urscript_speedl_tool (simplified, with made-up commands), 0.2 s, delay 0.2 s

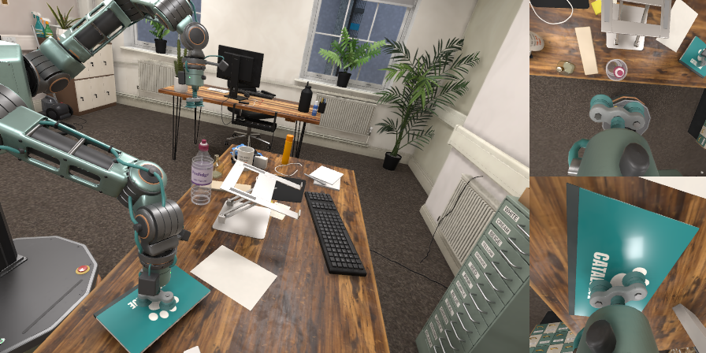R -147 523 393, 0 98 -18, 100 -1 -7, 0. L -180 229 856, 8 99 -14, -35 -10 -93, 40. Camera 1191, 7 45 89, 99 -15 0

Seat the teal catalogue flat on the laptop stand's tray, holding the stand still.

right: speedl(in_tool([0.022, 0.010, -0.035, -0.15, -0.03, -0.70]), a=5)
right: rq_move(255)
left: speedl(in_tool([0.033, 0.045, 0.037, -0.04, 0.01, 0.70]), a=5)
left: rq_move(0)
